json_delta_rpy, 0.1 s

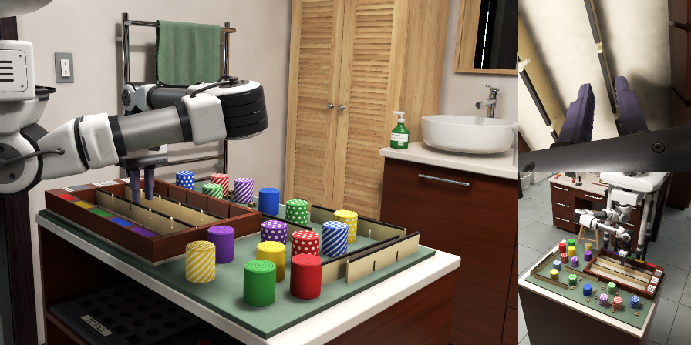R 578 169 87, 0 -2 -100, -100 0 0, 22. Base. Camera -63 -834 405, 70 69 -22, 71 -71 3

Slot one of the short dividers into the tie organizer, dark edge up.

{"arm": {"position": {"x": 12.9, "y": -15.6, "z": 7.6}, "grip": 0.24}}
